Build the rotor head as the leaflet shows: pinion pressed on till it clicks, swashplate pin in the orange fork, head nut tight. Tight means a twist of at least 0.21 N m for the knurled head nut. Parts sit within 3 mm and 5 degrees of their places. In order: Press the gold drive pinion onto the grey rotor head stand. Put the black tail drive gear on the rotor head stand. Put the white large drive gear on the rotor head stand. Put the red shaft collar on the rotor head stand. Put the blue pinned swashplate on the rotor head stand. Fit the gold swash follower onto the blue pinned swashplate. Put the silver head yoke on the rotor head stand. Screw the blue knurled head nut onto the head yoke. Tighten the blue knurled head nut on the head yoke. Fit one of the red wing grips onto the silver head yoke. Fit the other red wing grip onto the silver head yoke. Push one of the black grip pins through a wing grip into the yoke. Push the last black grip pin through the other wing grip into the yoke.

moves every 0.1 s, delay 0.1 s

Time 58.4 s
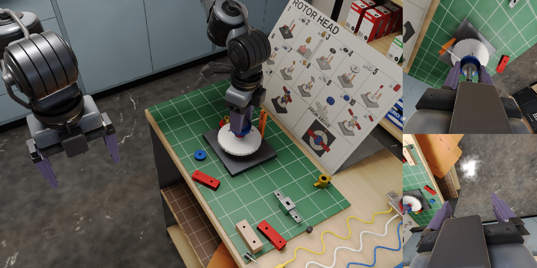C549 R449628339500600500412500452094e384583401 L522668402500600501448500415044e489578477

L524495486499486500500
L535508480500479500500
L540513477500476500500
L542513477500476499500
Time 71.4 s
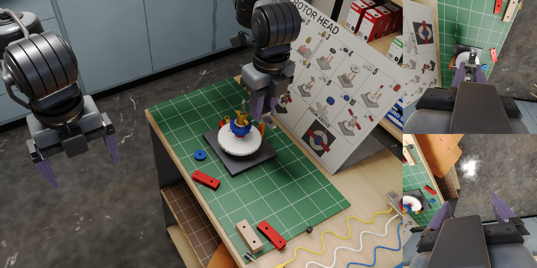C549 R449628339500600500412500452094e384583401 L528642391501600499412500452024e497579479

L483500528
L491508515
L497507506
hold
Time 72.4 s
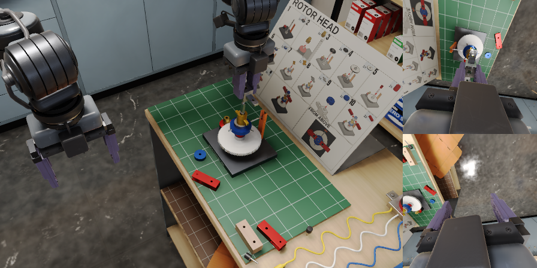C549 R449628339500600500412500452094e384583401 L522643402500600500412500452024e495575487

L500505500
L500505500
L500505500
L500505499
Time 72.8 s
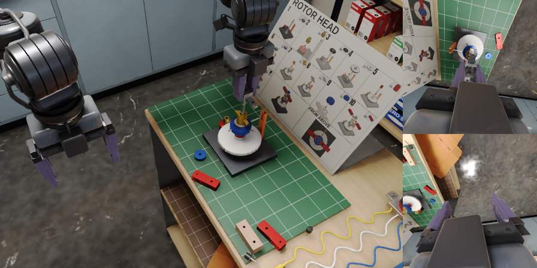C549 R449628339500600500412500452094e384583401 L522645402500600500412500452024e495575487

L500505499
L500505500
L500505500
L500505500
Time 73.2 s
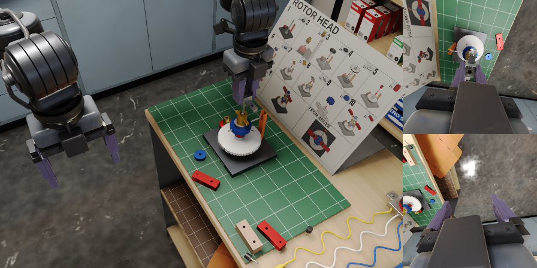C549 R449628339500600500412500452094e384583401 L522647402500600500412500452024e496575487

L500505500
L500505500
L500505500
L500505500
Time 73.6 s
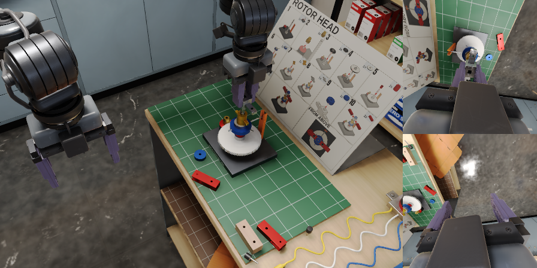C549 R449628339500600500412500452094e384583401 L522649402500600500412500452024e496575486

L500505500
L500505500
L500505500
L500505500
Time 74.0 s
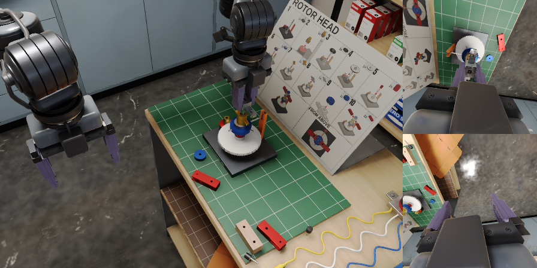C549 R449628339500600500412500452094e384583401 L522652402500600500412500452024e496576486

L500504500
L500504500
L500504500
hold
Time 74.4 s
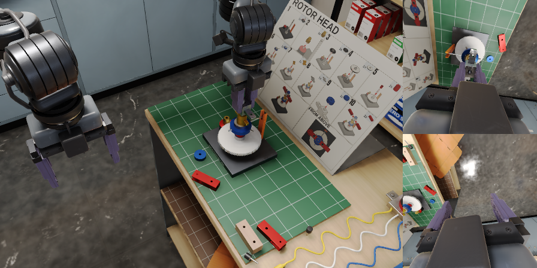C549 R449628339500600500412500452094e384583401 L522654402500600500412500452024e496576485

hold
L500500500500500500510
hold
hold
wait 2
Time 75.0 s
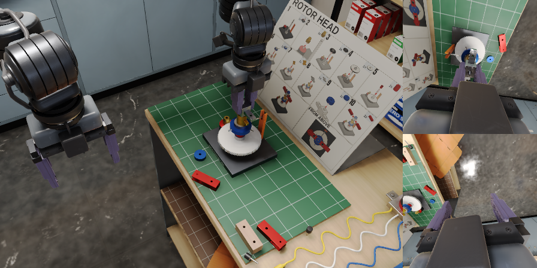C549 R449628339500600500412500452094e384583401 L522654402500600500412500452033e496576485

hold
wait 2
L498488500500499501512
L494476499500496500500
L481472495500487500500
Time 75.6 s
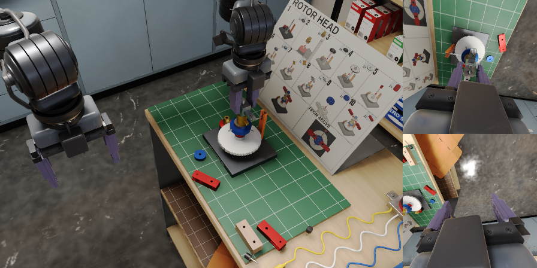C549 R449628339500600500412500452094e384583401 L522651402500600500413500451034e496575487

L469475492500479500500
L459491490500475500500
L458510491501473501500
L469530494500473501500
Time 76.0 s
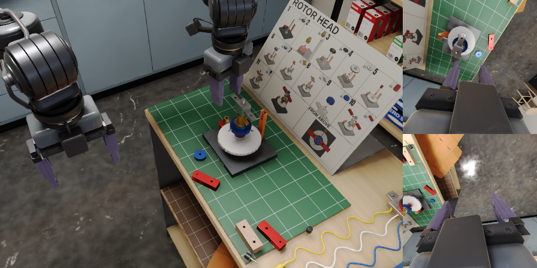C549 R449628339500600500412500452094e384583401 L509643399500600500430500429046e508575488

L481544496500474500500
L489550499500475500500
L493551497499475500500
L494551498500476500500
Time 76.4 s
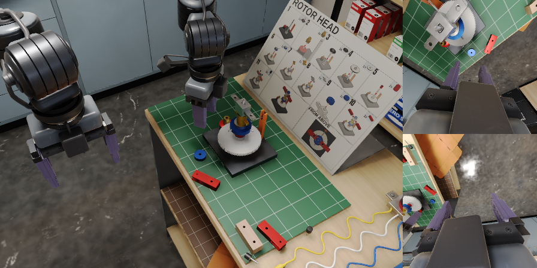C549 R449628339500600500412500452094e384583401 L499663397500600500468500405046e500579480

L494548499500478500500
L496538500499485500500
L497526501500492500500
L499513500500497500500
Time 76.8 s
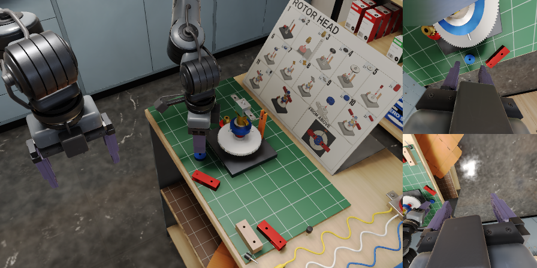C549 R449628339500600500412500452094e384583401 L497681396500600500494500400046e490580472

hold
hold
hold
hold
L500508500
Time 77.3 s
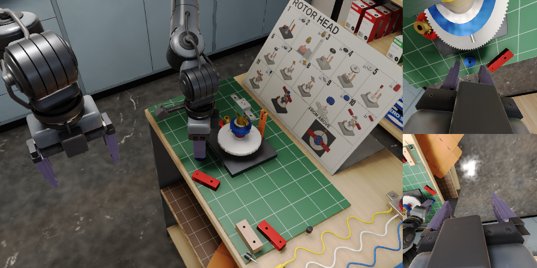C549 R449628339500600500412500452094e384583401 L497684396500600500497500400046e489580470

L501516500
L501517500
L500515501
L500512501
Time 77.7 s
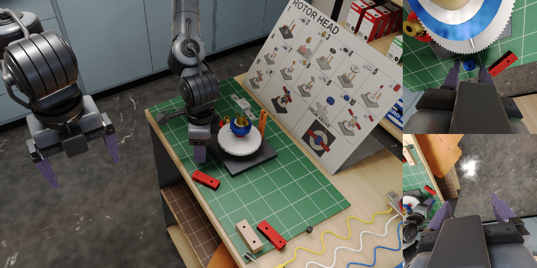C549 R449628339500600500412500452094e384583401 L497691396500600500497500400046e489581466

L500509499
L500505500
hold
hold
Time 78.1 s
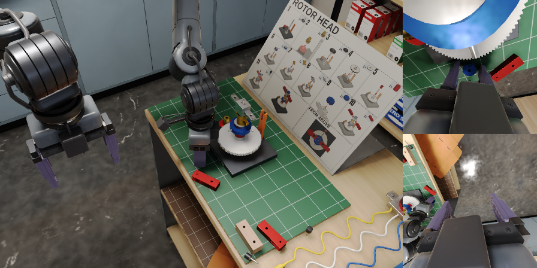C549 R449628339500600500412500452094e384583401 L497694396500600500497500400046e489582465

L500500500500500500460
L500500500500500500460
L500500500500500500460
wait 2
L500500500500500500466
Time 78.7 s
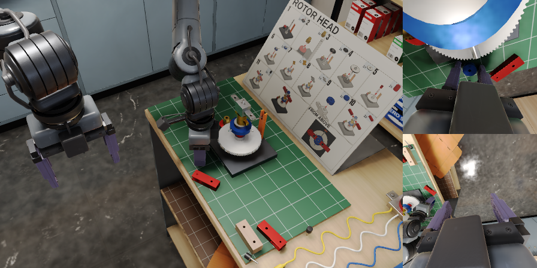C549 R449628339500600500412500452094e384583401 L497694396500600500497500400031e489581465

hold
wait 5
L501490500500498500500
L502478500500494500500
L505468502500485500500e493494517
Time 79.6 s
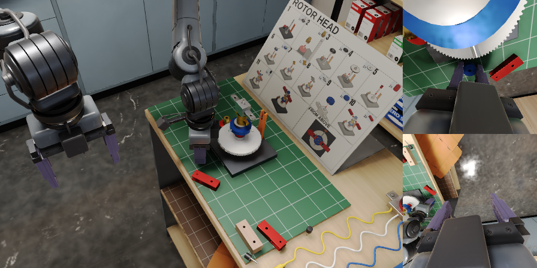C549 R449628339500600500412500452094e384583401 L497691396500600500500500400030e488581467

L509461502500475500500e490493517
L511458502500470500500
L511458502500468500500
L511458502501467500500
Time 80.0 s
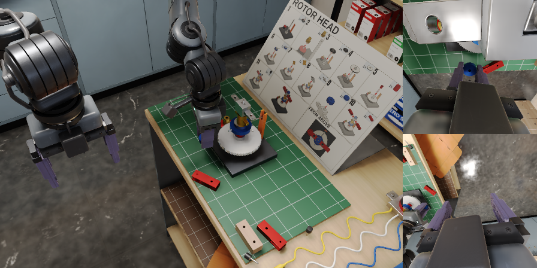C549 R449628339500600500412500452094e384583401 L501676397499600499531500405030e484578473

L512458502501468499500
L512457502501468499500
L513458502501468500500e546510503
L515461502500467500500e576511502
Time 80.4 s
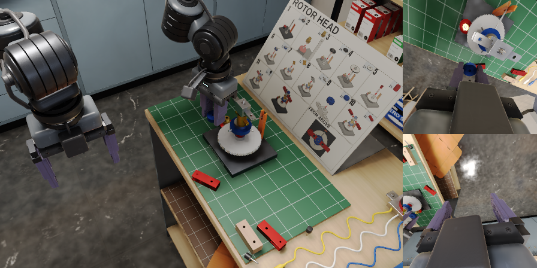C549 R449628339500600500412500452094e384583401 L506654398500600499577500436030e492579477

L520466504500466500500e588505502
L529479508501467501500e552498506
L534492508501470501500e503497508
L524503505500478501500e474499505
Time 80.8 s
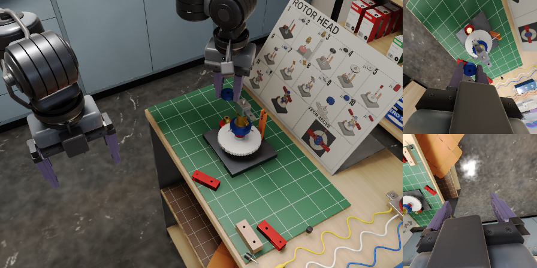C549 R449628339500600500412500452094e384583401 L517642400500600500598500481030e512579479

L514510503500489500500e466500500
L507508502500496499500e478500498
Le493499499
hold
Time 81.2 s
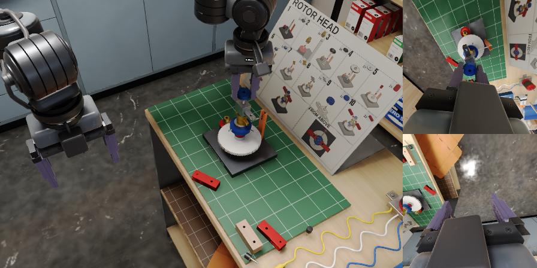C549 R449628339500600500412500452094e384583401 L522644402500600500600500497030e502580479

hold
hold
L500503500
L500507500
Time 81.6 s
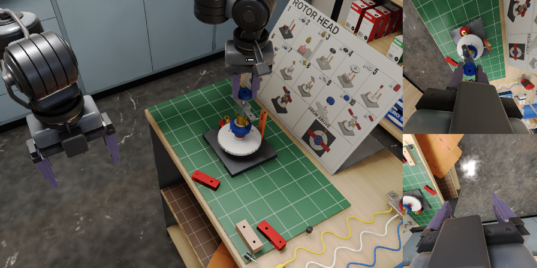C549 R449628339500600500412500452094e384583401 L523645402500600500600500497030e501580479

L500507500
L501506500
L501506500500500499500
L499505500
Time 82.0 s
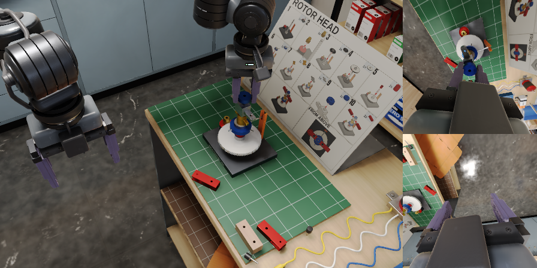C549 R449628339500600500412500452094e384583401 L523648402500600500600500497030e493579476

L500503500
hold
hold
L500501500500523500500
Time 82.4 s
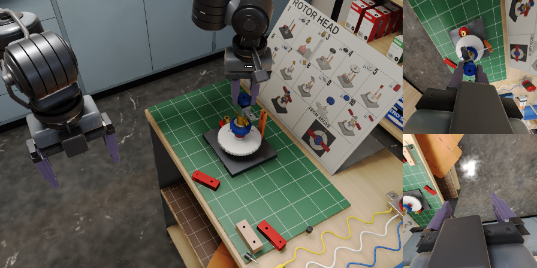C549 R449628339500600500412500452094e384583401 L522649402500600500600500497030e492579476

L500501500501546500500
L501501500501553500500
L501501500500554500500
L501501500500554500500
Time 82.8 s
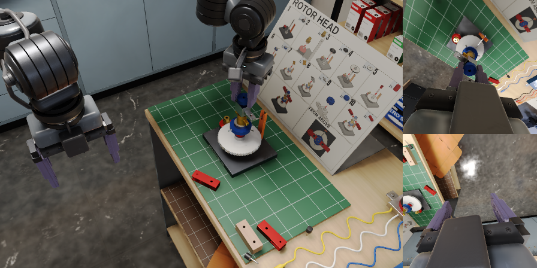C549 R449628339500600500412500452094e384583401 L522649402500600500571500429030e494577482

L501501500500554500500
L501501499500554500500
L501501499500555499500
L501501499500555499500
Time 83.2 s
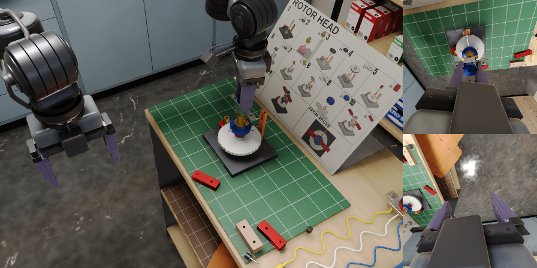C549 R449628339500600500412500452094e384583401 L522649402500600500496500400030e495576485

L501501499500554500500
L501501499500554500500
L501501499500555499500
L501501499500555499500
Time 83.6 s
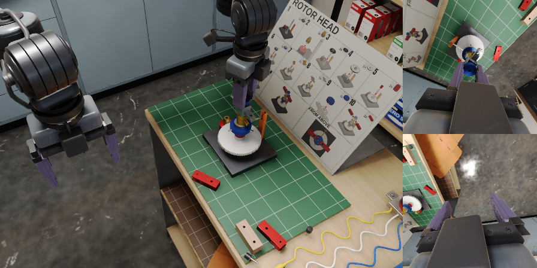C549 R449628339500600500412500452094e384583401 L522649402500600500423500436030e495575486

L501501499500554500500
L501501499500554499500
L501501499500555499500
L500501499500554500500
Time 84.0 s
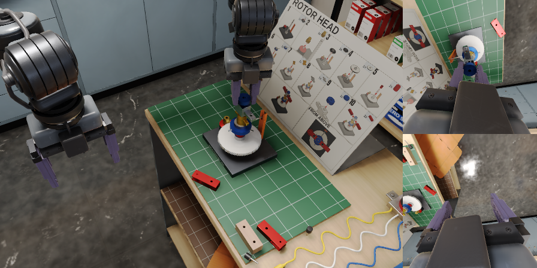C549 R449628339500600500412500452094e384583401 L522649402500600500401500513030e496576485

L500501499500554500500
L500501499500555499500
L500501499500555499500
L500501499500554500500e514505490
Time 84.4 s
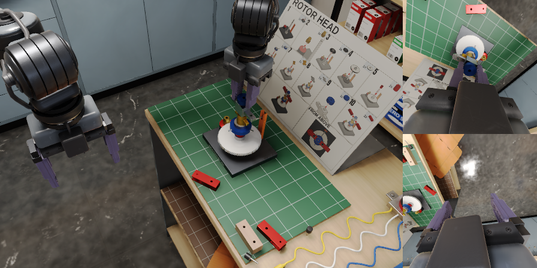C549 R449628339500600500412500452094e384583401 L522649402500600500443500582030e500578483

L500501499500554500500
L500501499500554500500
L500501499500555500500e516503494
L500501500500555500500e511501498
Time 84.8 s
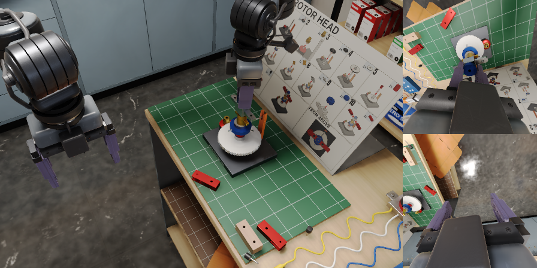C549 R449628339500600500412500452094e384583401 L522649402500600500521500598030e505580479

L500501500500554500500e506500500
L500501500500554500500e504500501
L500501500500555500500e503500501
L500501500500555500500e503500501
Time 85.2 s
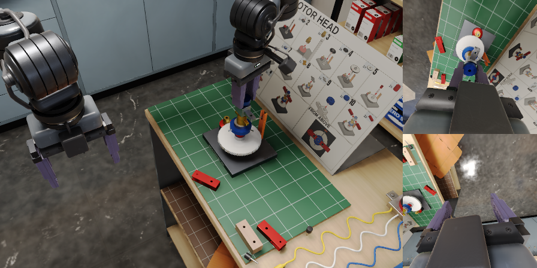C549 R449628339500600500412500452094e384583401 L522649402500600500587500550030e506580479

L500501500500555500500e503500501
L500501500500554500500e507500499
L500501500500550500500e511501499
L500501500500532500500
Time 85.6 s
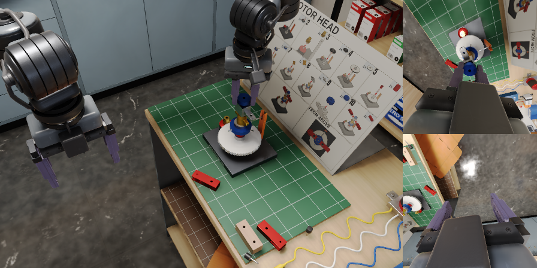C549 R449628339500600500412500452094e384583401 L522649402500600500596500473030e508580478

hold
hold
L500500500
hold
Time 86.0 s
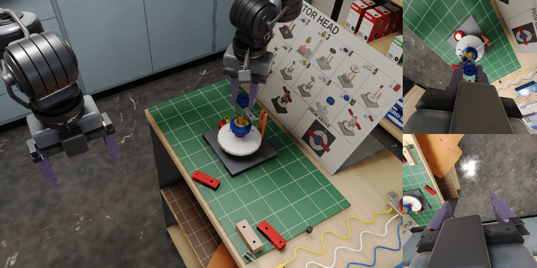C549 R449628339500600500412500452094e384583401 L522649402500600500593500463030e509580478

hold
hold
L500500500500500500512
hold
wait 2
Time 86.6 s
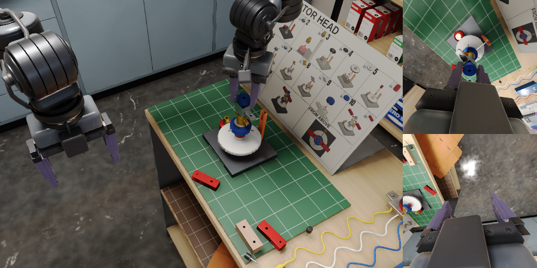C549 R449628339500600500412500452094e384583401 L522649402500600500593500463042e509580478

hold
hold
L500500500500498500500
L500500500500481500500
L500501499500459500500
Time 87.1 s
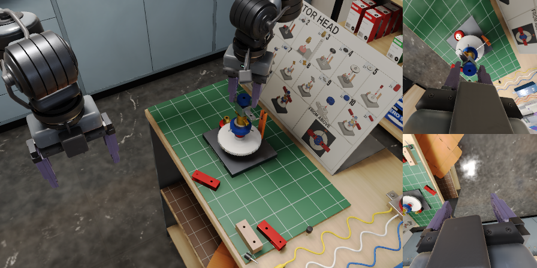C549 R449628339500600500412500452094e384583401 L523649402500600500595500468042e509580478

L500501500500447500500
L501500500500444499500
L500499500500444499500
L500499500499445500500
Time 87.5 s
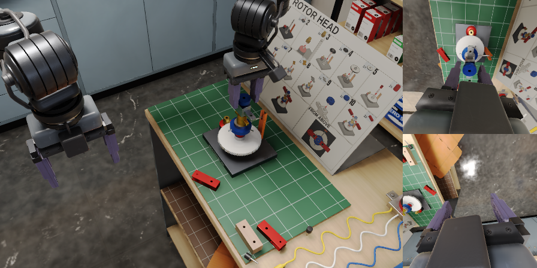C549 R449628339500600500412500452094e384583401 L523649402500600501588500547042e502579481

L500500500499445500500
L501500500500445499500
L500500499500445499500
L500500500500445500500
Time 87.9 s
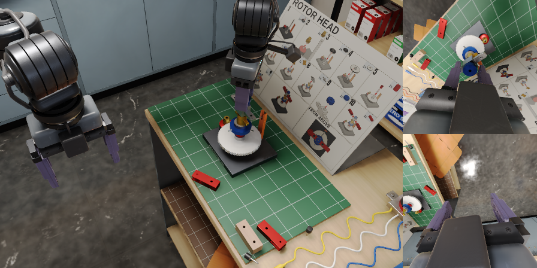C549 R449628339500600500412500452094e384583401 L523649401500600500522500597042e498577484

L500500500500445500500
L500500500500445500500
L501500500500445499500
L500500500500444499500
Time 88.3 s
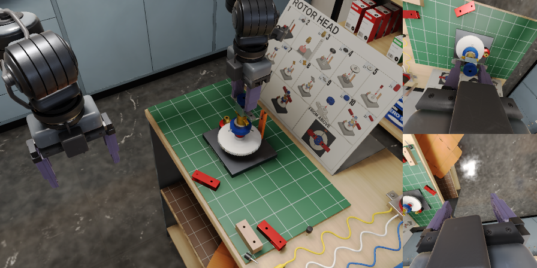C549 R449628339500600500412500452094e384583401 L522649402500600500432500574042e496576486

L500500500500444500500
L500500500500445500500
L500500500500445500500
L501500500500445500500
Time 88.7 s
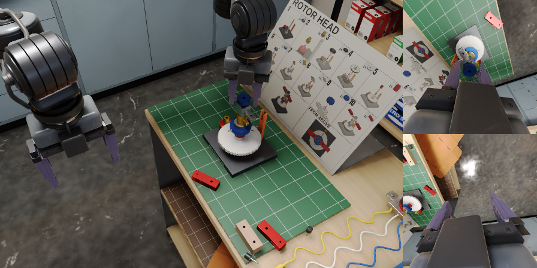C549 R449628339500600500412500452094e384583401 L523649402500600500400500496042e495576485

L500500500500445500500e500504491
L500500500500445499500
L500500500500444499500
L500500500500444500500
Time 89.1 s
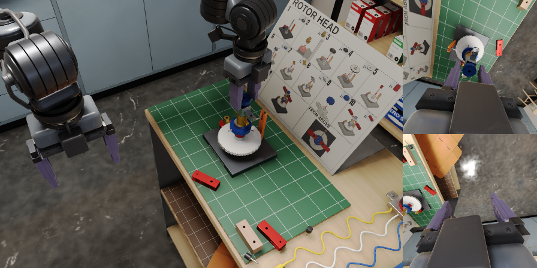C549 R449628339500600500412500452094e384583401 L523649402500600500438500422042e494578481

L500500500500445500500
L500500500500445500500e496506481
L500500500501445500500e496505484
L499501499500444500500e500501494
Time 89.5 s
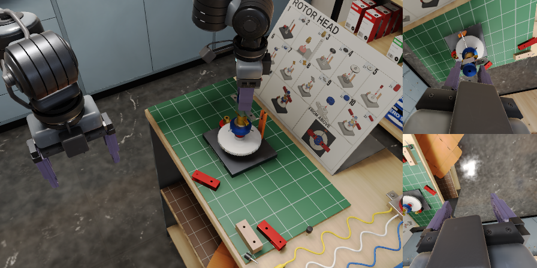C549 R449628339500600500412500452094e384583401 L522649401500600500519500402042e491580474

L501501501500444500500e501500499
L501500501500444500500e502501500
L501499500500445500500e502500501
L500500500500445500500e500500500
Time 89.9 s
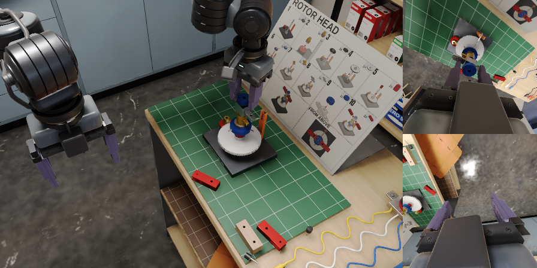C549 R449628339500600500412500452094e384583401 L523649402500600500587500450042e491580474

L500500500500444500500e500500500
L500500499500444500483e501500501
L500500500500444500500e500500500
L499500501500446500500e499500500
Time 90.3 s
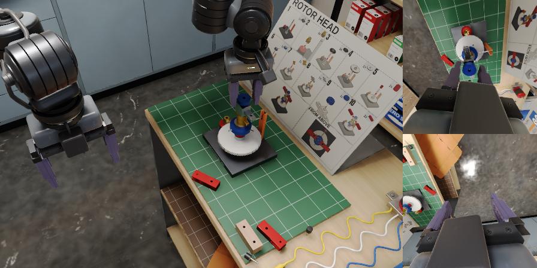C549 R449628339500600500412500452094e384583401 L523649402500600500594500533042e491580474

L499500500500464500500e500500501
L500500500500486500500
hold
hold
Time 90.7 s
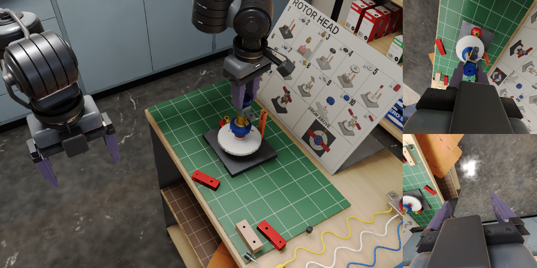C549 R449628339500600500412500452094e384583401 L522649402500600500578500562030e491580474

L500500500500500500492
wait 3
L500500500500523500500
L500500500500546500500
L500500500500552500500
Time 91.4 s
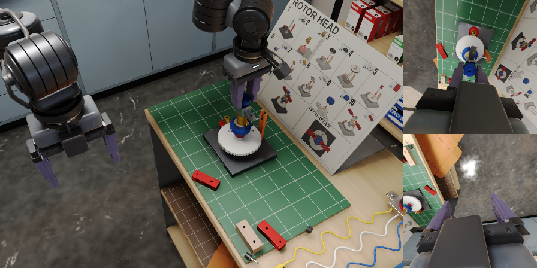C549 R449628339500600500412500452094e384583401 L522649402500600500595500532030e493579477

L500500500500553500500
L500500500500554500500
L500500500500553500500
L500500500500553500500
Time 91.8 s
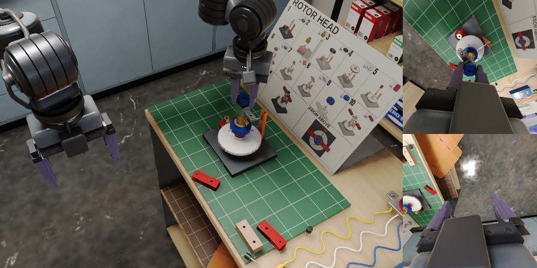C549 R449628339500600500412500452094e384583401 L522649402500600500588500453030e495577482

L500500500500553500500
L500500500500552500500
L500500499500552500500
L500500499500552500500
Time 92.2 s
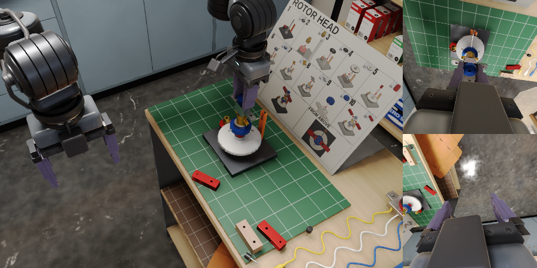C549 R449628339500600500412500452094e384583401 L522649402500600500526500404030e495576485

L500500499500552500500
L501500499500553500500
L501500499500552500500
L500500499500552500500
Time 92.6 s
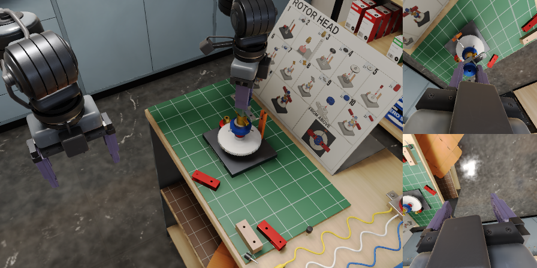C549 R449628339500600500412500452094e384583401 L522649402500600500448500414030e496575486

L500500499500553500500
L500500499500553500500
L500500499500552500500
L500500499500552500500
